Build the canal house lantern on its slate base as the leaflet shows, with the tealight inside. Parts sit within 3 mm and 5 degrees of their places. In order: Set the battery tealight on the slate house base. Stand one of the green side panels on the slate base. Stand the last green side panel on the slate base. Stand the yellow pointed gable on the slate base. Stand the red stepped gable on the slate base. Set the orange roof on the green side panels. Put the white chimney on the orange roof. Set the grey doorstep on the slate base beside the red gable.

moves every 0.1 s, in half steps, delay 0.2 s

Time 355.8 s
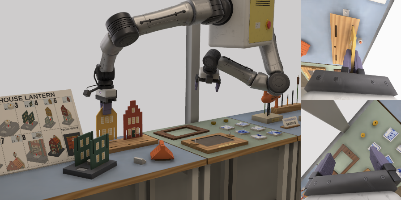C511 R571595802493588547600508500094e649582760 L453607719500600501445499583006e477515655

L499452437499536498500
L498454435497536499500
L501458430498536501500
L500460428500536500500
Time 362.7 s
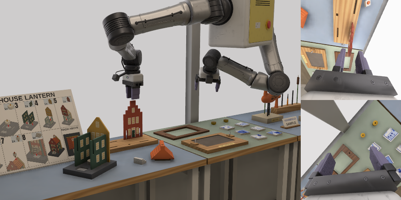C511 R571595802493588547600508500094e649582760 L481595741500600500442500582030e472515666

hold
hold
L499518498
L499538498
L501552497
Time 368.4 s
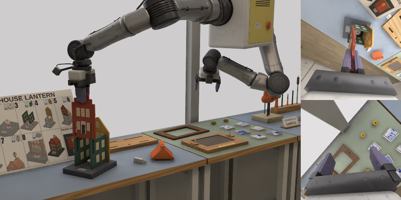C511 R571595802493588547600508500094e648583760 L441579641500600500546500589006e511499616

L500552500
L500544500
L500542500
L500546500
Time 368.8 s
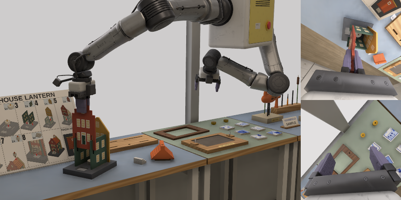C511 R571595802493588547600508500094e648583760 L441589641500600500546500589006e507500619

L500550500
L500552500
L499542498
L500528500
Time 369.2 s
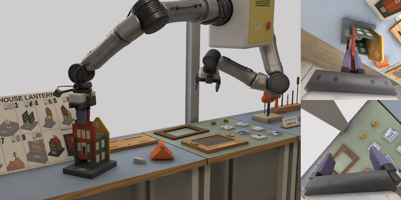C511 R571595802493588547600508500094e648583760 L441599641500600500546500589006e502502623

L500514500
hold
hold
L500502500500500500500
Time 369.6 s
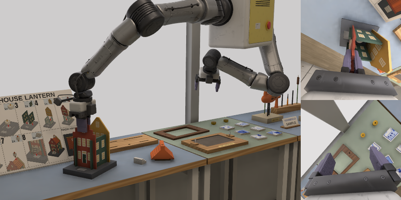C511 R571595802493588547600508500094e648583760 L441607641500600500546500589006e498504625

hold
hold
L500502500500500500518
hold
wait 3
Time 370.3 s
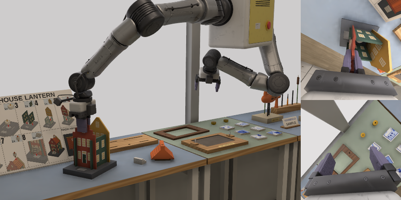C511 R571595802493588547600508500094e648583760 L441607641500600500546500589006e498504625

hold
hold
hold
hold
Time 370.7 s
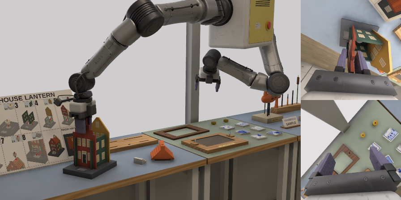C511 R571595802493588547600508500094e648583760 L441607641500600500546500589024e498504626

hold
L500478500
L500454500
L500436500500502500500
L503428503500506500503
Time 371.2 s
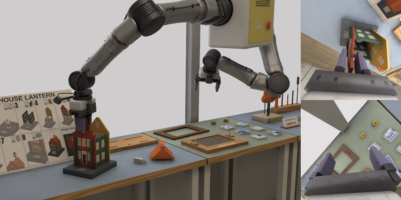C511 R571595802493588547600508500094e648583760 L441605641500600500546500589024e499504625

L518436509500516500500
Re500498500 L536452517500526500507e546492469
L561480529500532500500e547494471
L580506542500534500511e541496477
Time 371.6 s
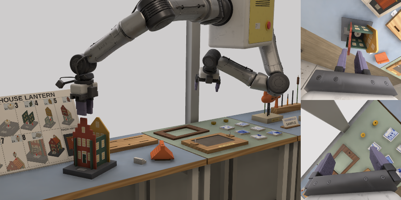C511 R571595802493588547600508500094e648583760 L443590642499600500554500584024e507500618

L590528545499534498500e530494483
L588538545500534500504e518498491
L588546545501534497500e506500498
L584550547501532497500
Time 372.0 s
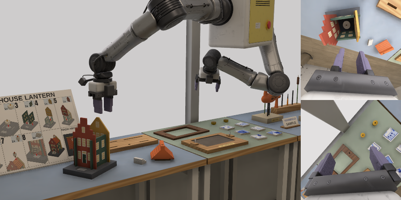C511 R571595802493588547600508500094e649583760 L461592651499600499573501568038e516499613

L582552547500530500500
L582552545500530500500
L584552545500530500500e459508523
L582552547500530500500e449512529
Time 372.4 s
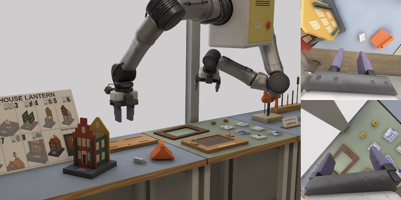C511 R571595802493588547600508500094e649583760 L479603661500600500587501548039e515499614

L581552548502530499500
L581552548502530499500
L578550547500530500500
L573548544500528500500e459560546
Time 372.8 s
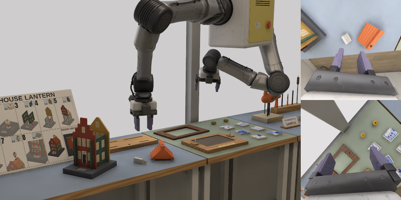C511 R571595802493588547600508500094e649582760 L497614671500600500596500527039e505502620

L559540536500522500500
L545530525499516498500
L519514512
L505504502500502500500
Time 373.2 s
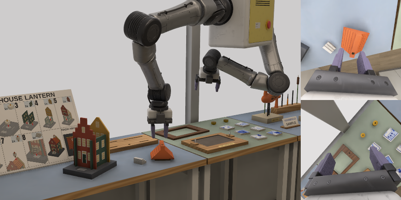C511 R571595802493588547600508500094e649582760 L512624680500600500600500509039e496514629

hold
L500500500
L498504501
L498518501
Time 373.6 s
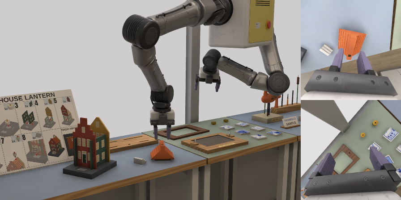C511 R571595802493588547600508500094e649582760 L513625681500600500600500507039e494516631

L500534500
L501540502
L501536502
L498522501
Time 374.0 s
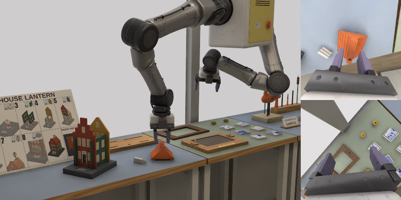C511 R571595802493588547600508500094e649582760 L513629681500600500600500507039e493519633

hold
L500500500
L500498500500502500461
hold
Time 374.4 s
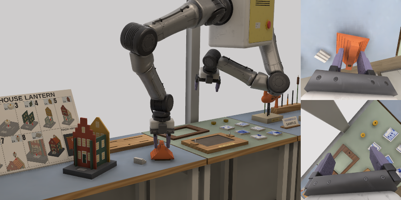C511 R571595802493588547600508500094e649582760 L513634681500600500600500507039e492523636

L500500500500500500500
hold
hold
hold
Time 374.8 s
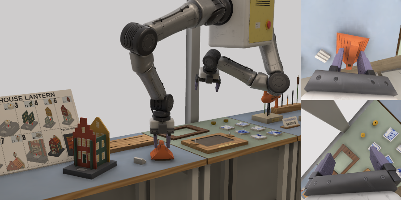C511 R571595802493588547600508500094e649582760 L513634681500600500600500506036e492523636

hold
hold
hold
hold
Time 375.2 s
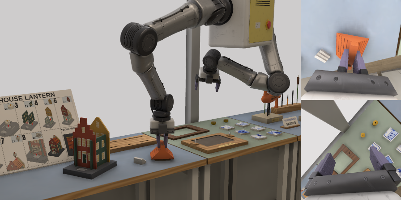C511 R571595802493588547600508500094e649582760 L513634681500600500600500506016e492523636

L498478501500496500500
L494454500500490500500
L478432499500474500500
L460422501500458500500
L444424503500446500500
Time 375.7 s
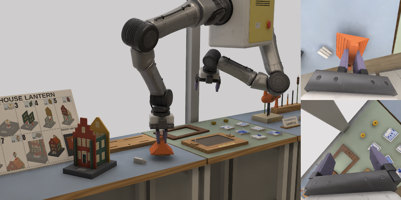C511 R571595802493588547600508500094e649582760 L513629681500600500600500510016e493519633

L434432504500440500500
L430440501500440500500
L430444499500440500500
L429442497500440500500
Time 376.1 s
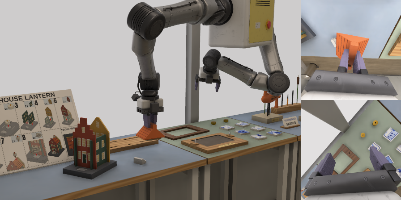C511 R571595802493588547600508500094e649582760 L499611682500600500586500551016e499507625

L430440495500440500500
L433436492501440502500
L438436486501442502500
L440436479500440500500
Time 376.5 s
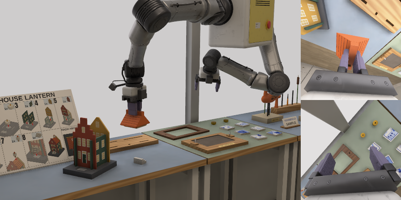C511 R571595802493588547600508500094e649582760 L484598681500600500554500584016e503501621

L441440476500440500500e522490484
L441446472500440500500e517494488
L443452469500440500500e515496488
L445458464498440501500
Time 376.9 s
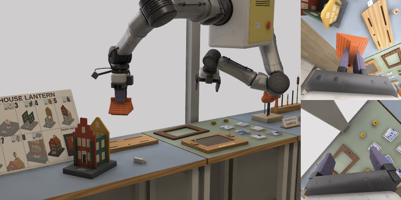C511 R571595802493588547600508500094e649583760 L471585676500600500512500599016e509497617

L448464461498440501500
L454468461500440500500
L458472460500442500500
L463480456500442500500
